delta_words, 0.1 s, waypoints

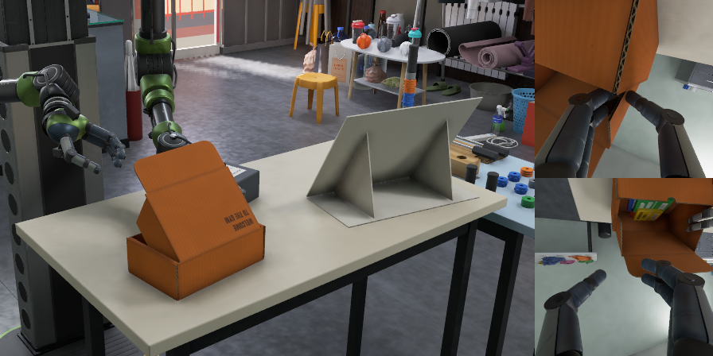R -303 524 1329, 76 47 -46, 51 2 86, 48, tips 0 -34 145, 12 32 146, -12 32 146. L -65 653 1431, 36 18 -92, 91 15 39, 0, tips 0 10 144, 12 -4 144, -12 -6 147. Base. Camera 1555, 1 38 92, 100 -3 0

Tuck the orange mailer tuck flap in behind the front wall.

R right 51 up 39 away 31 tipnear 6 ccw 13 tipleft 23 open 1t500500500i500500500m500500500 L right 1 tipleft 1 open 1t500483492i500523484m500515492 B500500499
